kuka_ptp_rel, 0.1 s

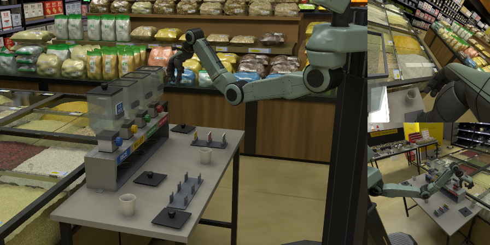R joints 60 66 72 -7 -100 19, 473 -672 1006, 12 2 -99, 18 -98 0, 46, tips 20 23 149, 30 88 150, 8 89 150, -13 48 80. Torso joints 424. Base. Camera 1031 1436 1512, -26 -91 -32, -96 28 -1

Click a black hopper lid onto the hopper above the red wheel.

PTP_REL {A1 0.81, A2 -1.75, A3 -0.23, A4 1.25, A5 1.99, A6 -2.70}
GRIP(37.8)
